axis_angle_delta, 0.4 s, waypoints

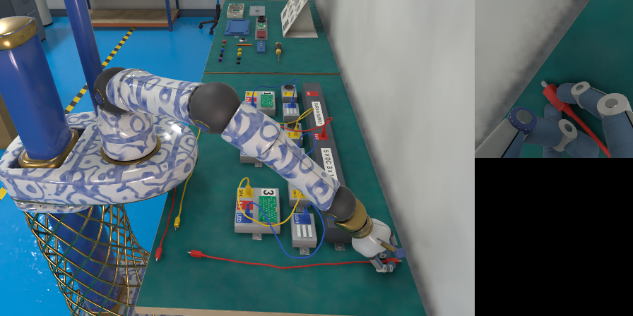R 725 -214 17, 62 7 -78, -77 -9 -63, 20, tips 0 28 102, 12 5 147, -12 5 147. Base. Camera 400 -826 780, -5 79 -61, 100 5 -2

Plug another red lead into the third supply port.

position: 0.0 0.0 -0.2; rotation: 0.53 0.83 0.18 0.1; gripper: 1.5; thumb: 0.0 0.0 -0.1; index: -2.1 -0.5 -1.1; middle: 2.0 -0.5 -1.0
base: 0.0 0.0 0.0
